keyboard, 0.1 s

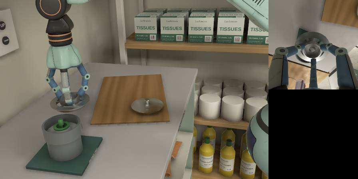R -199 340 718, 0 100 -1, 93 -1 -37, 48, tips 0 -34 146, 26 15 146, -27 17 146. Base. Camera 493, -2 42 91, 100 6 0

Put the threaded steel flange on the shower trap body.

> a6 r1 s16 q2 x15
